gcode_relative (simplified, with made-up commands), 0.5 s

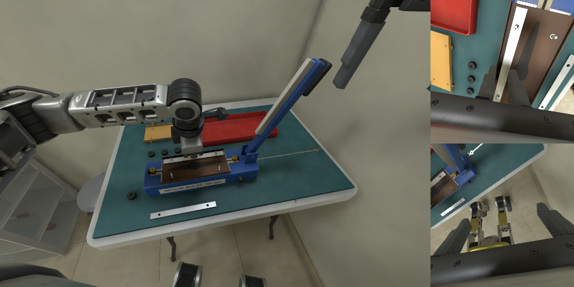R 358 -184 397, 0 0 -100, 0 -100 0, 110. L 421 128 127, 23 8 -97, -91 -33 -24, 21. Base. Head 9 47. Camera 119 13 496, 67 11 -73, 16 -99 0

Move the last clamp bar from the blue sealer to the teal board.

T2 G91 G1 X-0.9 Y0.6 Z-23.4
